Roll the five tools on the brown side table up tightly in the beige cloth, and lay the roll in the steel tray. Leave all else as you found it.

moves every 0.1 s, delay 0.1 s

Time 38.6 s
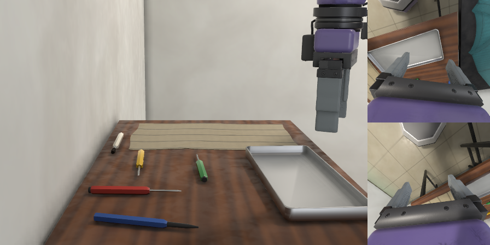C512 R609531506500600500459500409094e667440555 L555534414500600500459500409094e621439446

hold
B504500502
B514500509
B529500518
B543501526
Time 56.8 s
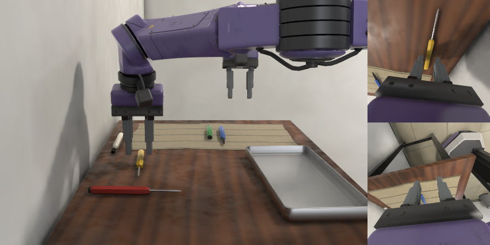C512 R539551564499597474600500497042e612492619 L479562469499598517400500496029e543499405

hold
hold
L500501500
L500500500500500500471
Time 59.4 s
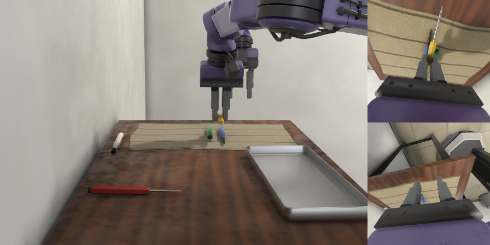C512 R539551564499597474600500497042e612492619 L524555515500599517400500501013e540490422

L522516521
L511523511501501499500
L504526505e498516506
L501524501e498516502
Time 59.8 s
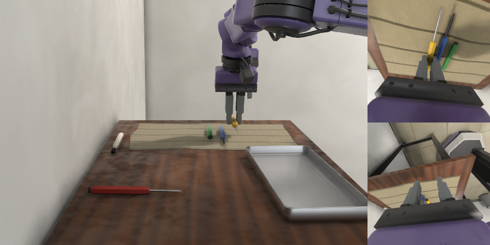C512 R539551564499597474600500497042e612492619 L531560522500598517400500502013e539490430

L501518500500500500510
L500510499500500500508
hold
L500502500
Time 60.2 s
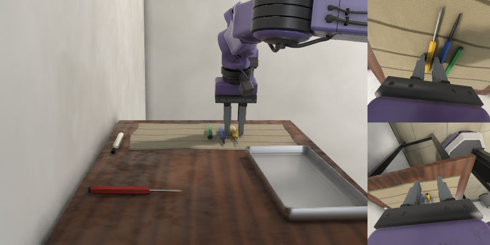C512 R539551564499597474600500497042e612492619 L531565523501598517400500502021e539494431

L500500500
L500495500
L500489500
L499479498500499501500
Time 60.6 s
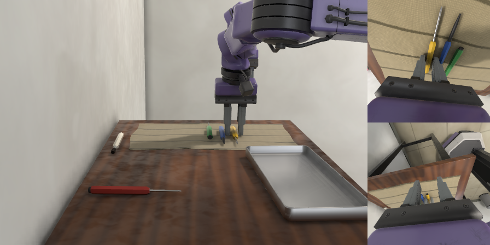C512 R539551564499597474600500497042e612492619 L531565523501598517400500503021e539495431

L497472494500497500500
L490472482500492500500e503484480
L481476468500485500500e504486469
L470485449500476500500e506491454
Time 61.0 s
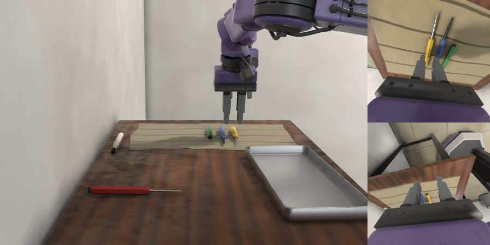C512 R539551564499597474600500497042e612492619 L530557520500598517400500498021e540490429

L461492434500469500500e510491444
L456498423500464500500e514493440
L454500418500462500503e518496440
L453500417500461500500e521498443
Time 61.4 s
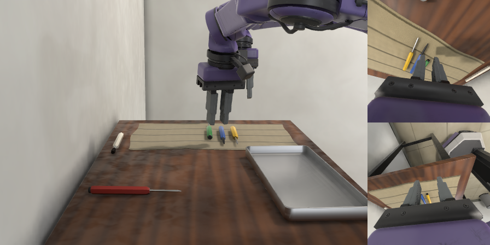C512 R539551564499597474600500497042e612492619 L518554500494598517406500466021e542487413

L452500416500460499500e523500448
L452500416500460499500e523501454
L452501415499460499504e523501460
L452500415499461500500e521503466
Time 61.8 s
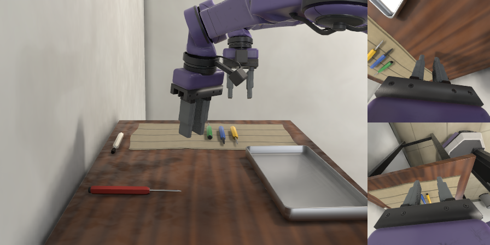C512 R539551564499597474600500497042e612492619 L503554473488598513429501429028e549487395

L453500415499461500500e519504472
L453500416499461500500e516504478
L455500418499462500500e512504484
L460500428499466500500e508502490
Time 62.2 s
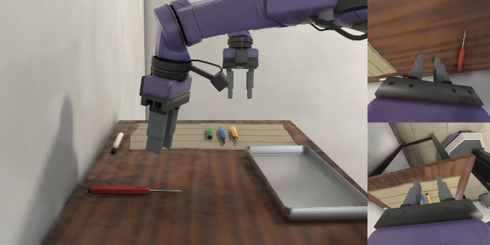C512 R539551564499597474600500497042e612492619 L488554447484599507465501406028e556488386

L467500440499472500503e504501495
L477500459500481501500e502501497
L487500476500488501500e500501499
L494500489e500502499
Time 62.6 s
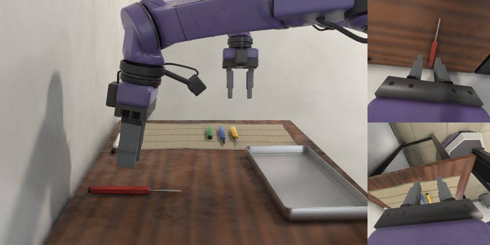C512 R539551564499597474600500497042e612492619 L478554428483599502494501400031e558489383

hold
hold
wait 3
L498506501
L496512501
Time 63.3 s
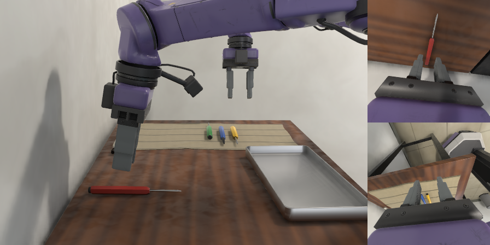C512 R539551564499597474600500497042e612492619 L477554427482598501497500400031e558489383

L495518501
L494520500
L495521500
L495520500
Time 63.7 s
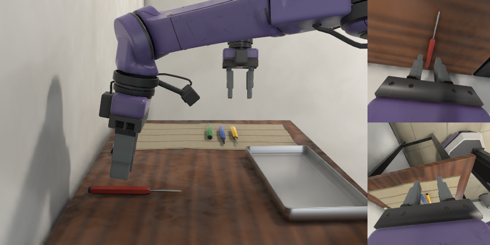C512 R539551564499597474600500497042e612492619 L476559427483598501497500400031e556490384

L497517501
L497513500
L499508500
hold
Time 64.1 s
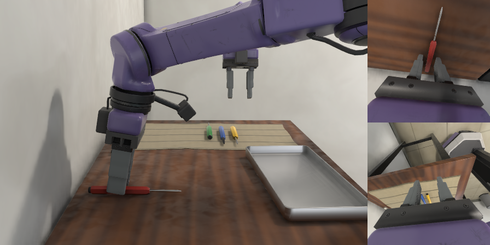C512 R539551564499597474600500497042e612492619 L475565427483598501497500400031e555492385

L500501500
L500500500500500500469
hold
L500500500
